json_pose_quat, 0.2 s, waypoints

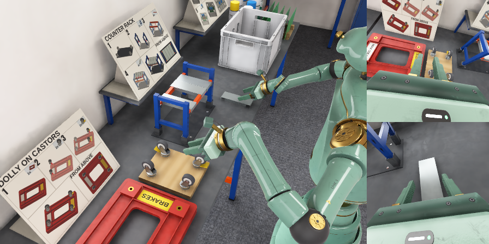R 541 -344 50, 82 -4 -57, -4 -100 0, 69. L 536 376 306, 82 1 -58, 0 -100 -2, 26. Base. Camera 241 1099 1074, 31 -70 -64, -91 -41 1
{"right": {"position": [0.541, -0.344, 0.050], "rotation": [0.011, 0.886, -0.019, 0.464], "gripper": 0.069}, "left": {"position": [0.536, 0.376, 0.306], "rotation": [0.006, -0.888, 0.005, -0.459], "gripper": 0.026}, "base": [0.000, 0.000, 0.000]}

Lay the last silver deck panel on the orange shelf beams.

{"right": {"position": [0.552, -0.345, 0.030], "rotation": [0.012, 0.889, -0.019, 0.458]}, "base": [0.000, 0.000, -0.001]}
